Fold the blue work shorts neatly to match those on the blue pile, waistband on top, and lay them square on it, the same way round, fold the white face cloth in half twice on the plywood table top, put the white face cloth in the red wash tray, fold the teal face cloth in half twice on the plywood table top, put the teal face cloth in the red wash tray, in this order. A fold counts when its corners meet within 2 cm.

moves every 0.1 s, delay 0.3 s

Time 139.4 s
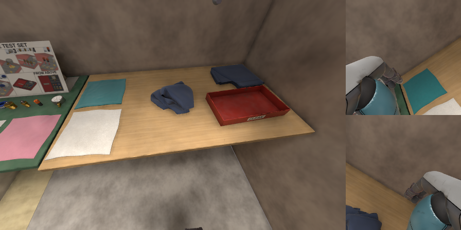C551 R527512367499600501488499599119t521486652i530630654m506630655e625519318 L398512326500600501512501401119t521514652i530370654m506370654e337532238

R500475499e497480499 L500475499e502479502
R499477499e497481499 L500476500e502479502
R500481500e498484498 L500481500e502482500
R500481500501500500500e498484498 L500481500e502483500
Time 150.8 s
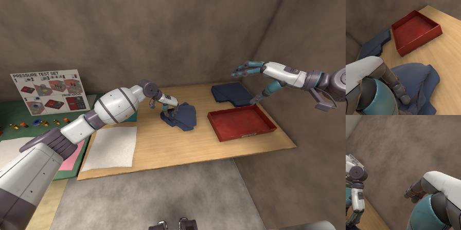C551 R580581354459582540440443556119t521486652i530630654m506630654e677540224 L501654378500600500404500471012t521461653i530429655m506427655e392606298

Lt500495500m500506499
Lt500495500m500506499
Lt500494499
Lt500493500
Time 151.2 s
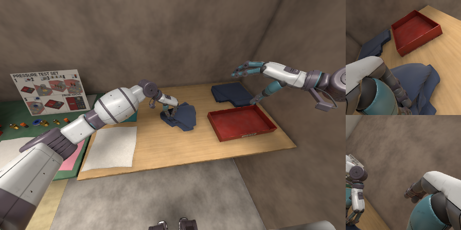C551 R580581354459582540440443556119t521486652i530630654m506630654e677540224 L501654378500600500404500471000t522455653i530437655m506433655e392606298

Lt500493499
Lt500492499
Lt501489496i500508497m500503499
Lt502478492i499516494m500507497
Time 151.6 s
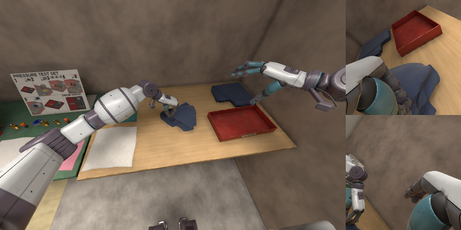C551 R580581354459582540440443556119t521486652i530630654m506630654e677540224 L501654378500600500404500471000t521452654i530437655m506439654e392606298

Lt504468486i498523490m501510495
Lt504468486m501509495
Li498522490
hold
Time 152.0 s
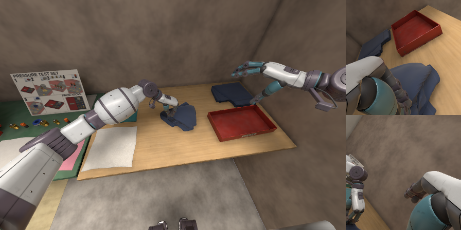C551 R580581354459582540440443556119t521486652i530630654m506630654e677540224 L501654378500600500404500471000t521449654i530437655m506441654e392606298

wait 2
R497504501499500499500t500502501i500498501m500497500 L498491500t505473488i499518492m501505497
R494508503497500498500t500506501i500494501m500494500 L497480499t502499498i500490502m499483503
R489512505496500497500t500509501i500491501m500491500 L494469498500499500500t501534502i502461503m498458504
R486516506495500495500t500510501i500490500m500490500 L491463497500498500500t500550501i502452501m499448502
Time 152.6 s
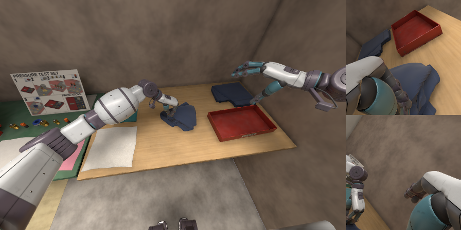C551 R580581354459582539440443556119t521486652i530630654m506630654e677540224 L501654378500600500404500471000t520448653i530438655m506442654e392606298

R482520507494500494500t500510500i500490500m500489500 L487457496t501545501i501457498m501463499e484480502
R478522508494500493500t500510500i500490500m500489500 L484456494500498500500t501527498i500477497e482478500
R476524509494501493500t500511500i500490500m500489500 L480458493501496498500i501491498m501490498
R474524510494501493500t500511500i500490500m500489500 L476462492502494496500
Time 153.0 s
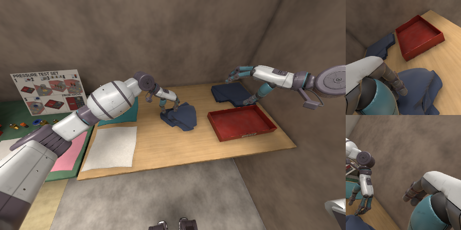C551 R575587356463587534437450559101t522497653i530618655m506619654e677538230 L498640377500600501405500469068t520484655i529397658m505396657e388602299

R471525510494501493500t500511500i500490500m500489500 L471466489503492494500
R469525511495501493500t500510500i500489500m500489500 L466468488503491493500
R467526512495501494500t500510500i500490500m500494500 L461470486504491493500
R465526512495501494500i500495500m500495500 L458472485504491493500
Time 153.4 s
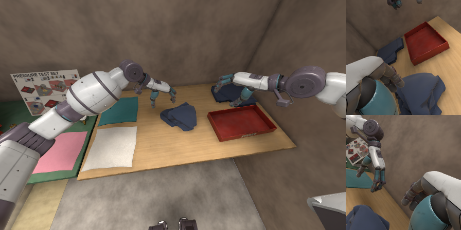C551 R564598360472593525433462564074t522511653i530605655m506605654e675542246 L489623374504600503407505463099t521502654i530382655m506382655e379595296

R463527512495501494500t500502500i500497500m500496500 L455473484504491492500
R463528512495501493500t500498500m500499500 L454475483503491492500e461484452
R462529512494501493500t500505499i500494499m500498499 L453475483504491493500
R461528512494500494500t500501500i500499500m500499500e471523549 L453475483504491493500
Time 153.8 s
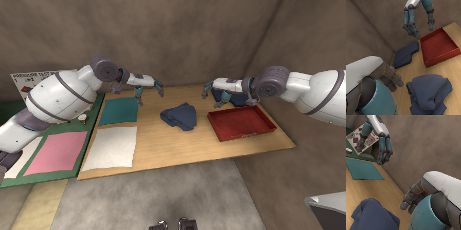C551 R550610364480596518431473567054t522521653i530594655m506596654e670552265 L473610369513599511414517451100t521502654i530382655m506381655e364591281

R461529511495500494500t500503500i500499500 L455476483504491493500
R462529509496501494500t500499500i500503500 L457475483504491493500
R463530508496501495500 L459474483505491492500
R463531508497501496500 L460474483507491492500
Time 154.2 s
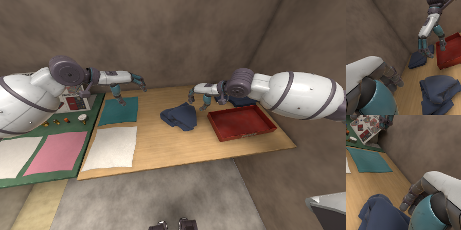C551 R534622369489599509430486570049t522523653i530591655m506594654e660563286 L454599362522596519424529442100t521502654i530382655m506381655e348584260

R462532507498501497500 L460475483508491493500
R462532505499500497500e466522528 L461477483508491493500
R464529505499500497500e467519525 L465478484508491493500
R468526505499501498500e469518520 L469481486507492494500
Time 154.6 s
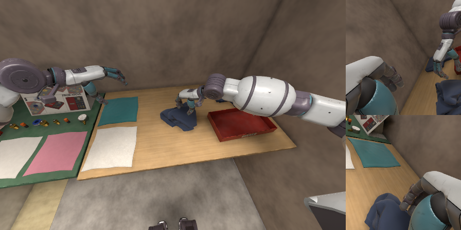C551 R518636372495600503430495572051t522522653i530593654m506593654e646574303 L436587355529591531436542435100t521502654i530382655m506381655e337571236

R475521504499501499500 L476485489505494495500
R483517502499500499500 L483491492503496496500
R492509501 L491496497502498498500
hold
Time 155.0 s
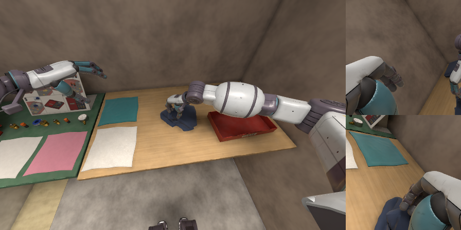C551 R504648375499600500431499572051t522522653i530594654m506593654e631582314 L422578349532584544449555433100t521502654i530382655m506381655e332547213

R500500500
hold
L500500499
Rt499496501i499505501m500495498
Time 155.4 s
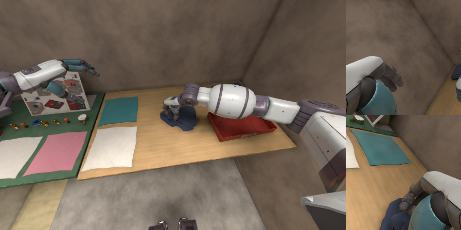C551 R501651375500600499431500572051t522522653i530594654m506593654e626585316 L418576348533582547453558433100t521502654i530382655m506381655e332537207

Rt500486502i497516502m500476484
Rt500478501i494528500m501467465
Rt500470498i493527498m503470447
Rt500477497m502484462
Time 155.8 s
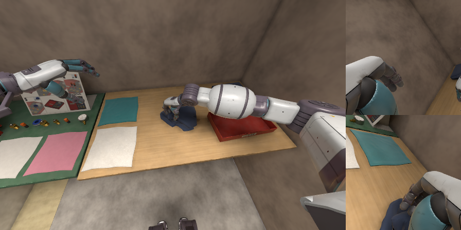C551 R500651375499600500431500572053t521520654i529597655m506590653e627586316 L418576348533582547453558433100t521502654i530382655m506381655e332537207

Ri497508497m501496477
Ri499503499m500500491
Rm500500495
hold
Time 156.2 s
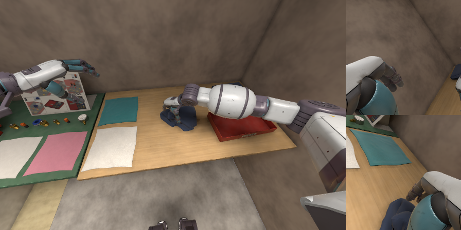C551 R500651375499600500431500572082t521489653i522627654m508554600e627586316 L418576348533582547453557433100t521502654i530382655m506381655e332537206

R498501500t500507501i500490502
R494503498t500510501i500489502
R489507496500498500500t500512501i500491501
R485512495500497499500t500511500i500493500
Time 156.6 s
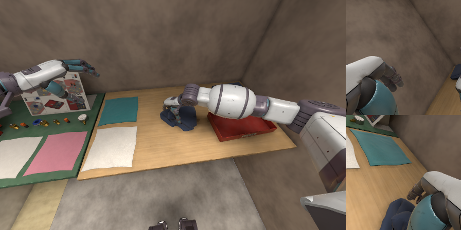C551 R500651375499600500431500572085t521487652i521629653m508554593e627586316 L418576348533582547453557433100t521502654i530382655m506381655e332537207

R485516496500497499500t500511500i500492500
R490520499501497500500t500511500i500490500
R496522501t500511500i500490500
R502522503500498500500t500511500i500489500
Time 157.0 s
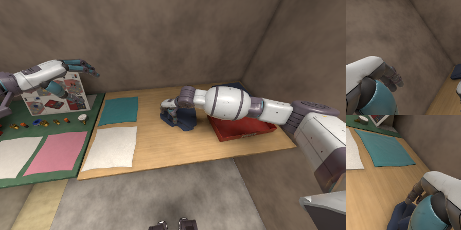C551 R495655373500600499429501570063t521502653i521615655m508554593e623588317 L418576348533582547452557433100t521502654i530382655m506381655e332537207

R506519505t500510500i500489500e500502499
R507515506t500510500i500489500
R506510505t500509500i500494500
Rt500504499i500494499m500500499
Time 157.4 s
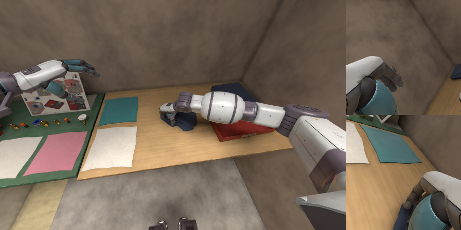C551 R494664374501600500426501568042t521515653i521602655m508554593e620592317 L418576348533582547452557433100t521502654i530382655m506381655e332537207

Rt500497500i500499500m500501500
Rt500499500i500497500
Ri500499500m500500501
R500501500t501514498i502487498m500500498
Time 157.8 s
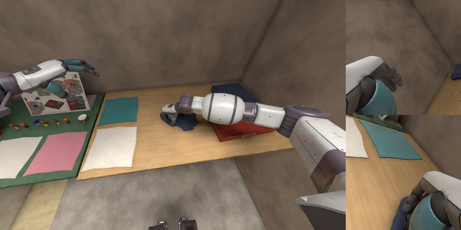C551 R496667375500600500426500568029t521524653i522593654m508554592e621592317 L418576348533582547452557433100t521502654i530382655m506381655e332537206

Rt500502500i500498500m500500501
Rt500504500i500496500m500500501
Rt499496501i499505501
hold
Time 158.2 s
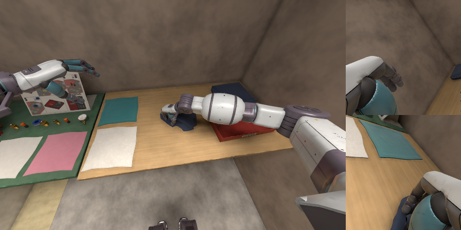C551 R496667375500600500426500568021t522529652i523586654m508554592e621592317 L418576348533582547453557433100t521502654i530382655m506381655e332537206

hold
Rt500499500
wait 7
R500501501501499501500
R501502501
R502502501501500501500
R501502501501500502500
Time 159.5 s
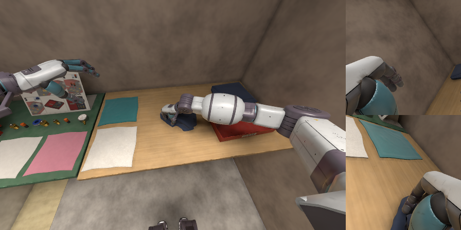C551 R496667375500600500426500568026t521526653i522590655m508554593e621592317 L418576348533582547453557433100t521502654i530382655m506381655e332537206

R501503501
R501503501501500501500
R500503501501500501500
R500503500501500501500
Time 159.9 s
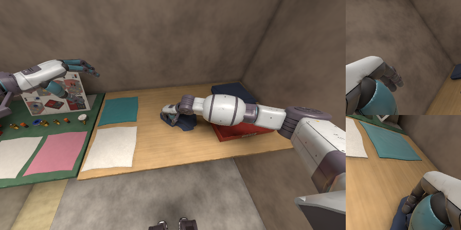C551 R497668376498600502426498567026t521526653i522590655m508554593e622593316 L418576348533582547453557433100t521502654i530382655m506381655e332537206

R500503500
R500504500
R500505500
R500505500
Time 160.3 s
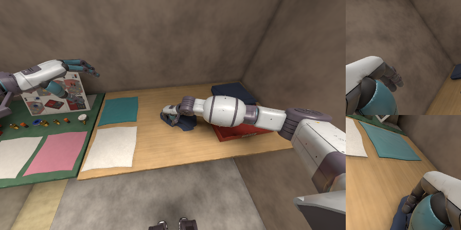C551 R497670376497600503426496567026t521526653i522590655m508554593e623594315 L418576348533582547453557433100t521502654i530382655m506381655e332537206

R500505500
R500505500
R500505500
R500505500
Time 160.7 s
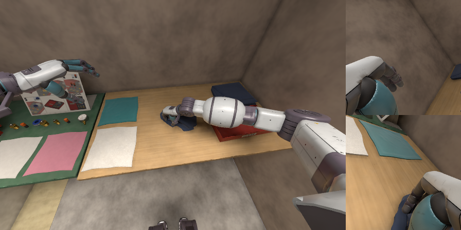C551 R497671376497600503426496567026t521526653i522590655m508554593e622595314 L418576348533582547453557433100t521502654i530382655m506381655e332537206

R500500500
hold
Rm500500499
hold
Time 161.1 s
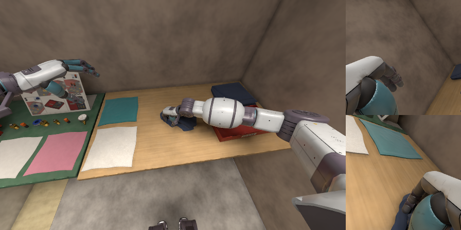C551 R497673376497600503426496567026t521526653i522590655m508554593e622596314 L418576348533582547452557433100t521502654i530382655m506381655e332537207

Ri500501500
hold
Rt500501500i500499500
R500501500t500505500i500495500m500500501
R500502500
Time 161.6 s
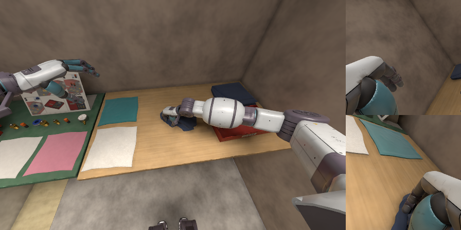C551 R497672376497600503426496567026t521526653i522590655m509554592e622596314 L418576348533582547452557433100t521502654i530382655m506381655e332537207

R500503500i500495500
Rt500504500i501495500
Ri500495500
Rt501504500i501495500
R500503501t500505500i500495500
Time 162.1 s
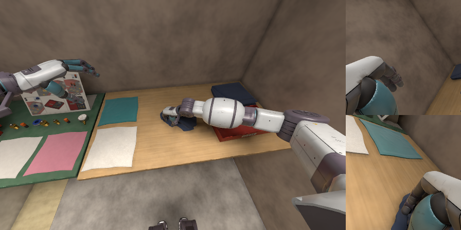C551 R497673376497600503426496567021t521529653i522586655m509554593e622596314 L418576348533582547452557433100t521502654i530382655m506381655e332537207

Ri501494500
Rt500505500i500494500
Rt500505500i501494500
Rt501505500i501494500
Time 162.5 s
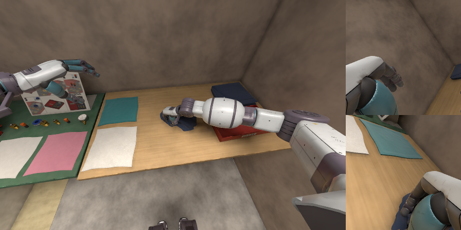C551 R497673376497600503426496567016t521532653i523581655m509554593e622596314 L418576348533582547453557433100t521502654i530382655m506381655e332537207

Rt500506500i501493500
Rt500506500i501493500
Rt500507499i501492499
Rt500507499i501491498
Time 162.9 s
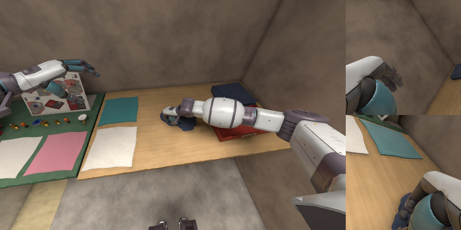C551 R497673376497600503426496567009t521535654i524575656m509554593e622596314 L418576348533582547453557433100t521502654i530382655m506381655e332537207

R500503500t501507499i501492498
hold
Rt501501500
Rt501505499
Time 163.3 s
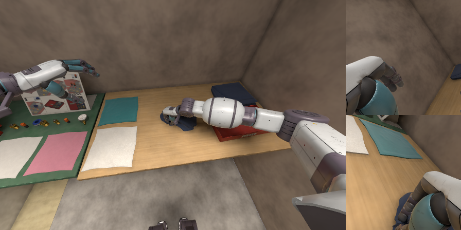C551 R497673376497600503426496567000t521541653i525567655m509554593e622596314 L418576348533582547453557433100t521502654i530382655m506381655e332537207

R500503500t502516495i503486495m500500497
Rt503527490i505475489m500499496
R500503500t503530488i505471486
Rt503530488m500500496
Rm500500496
R500504500m500500496
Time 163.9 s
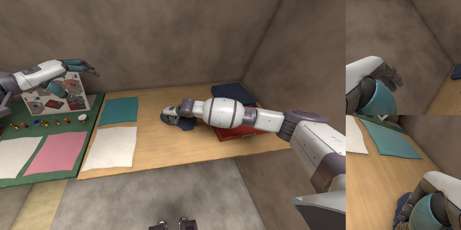C551 R497673376497600503426496567000t522544653i526563655m509554591e622596314 L418576348533582547453557433100t521502654i530382655m506381655e332537207

Ri505472486m500500496
R500503500m500500496
Rm500500496
Rm500500496
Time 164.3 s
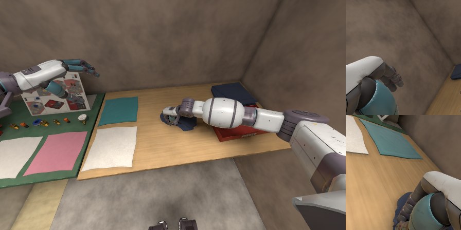C551 R497673376497600503426496567000t521545653i526563654m509554586e622596314 L418576348533582547452557433100t521502654i530382655m506381655e332537207

Rm500501497
hold
Rm500501499
hold
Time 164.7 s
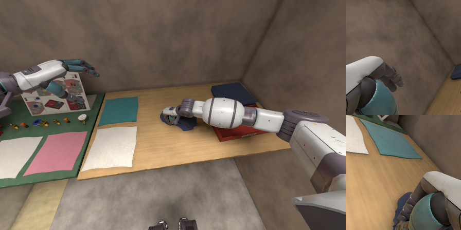C551 R497673376497600503426496567000t521545653i525563654m509554581e622596314 L418576348533582547453557433100t521502654i530382655m506381655e332537207

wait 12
R500499500
R500496500
R500492500
R500488500
R500484500
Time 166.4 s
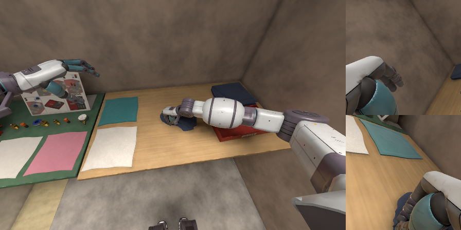C551 R497672376497600503426496567000t521545653i525563654m509555579e622596314 L418576348533582547453557433100t521502654i530382655m506381655e332537207

R500482500
R500481499
R500482500
R500482500
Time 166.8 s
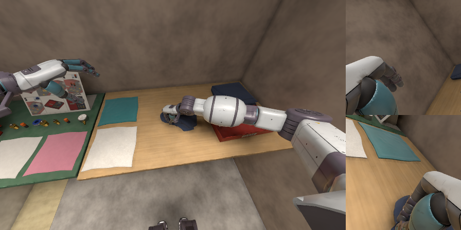C551 R497667376497600503426496567000t521545653i525563654m509555579e623594314 L418576348533582547452558433100t521502654i530382655m506381655e332537206

R500481500
R501483500e503489503
R501485500e503490503
R500488500e502493502
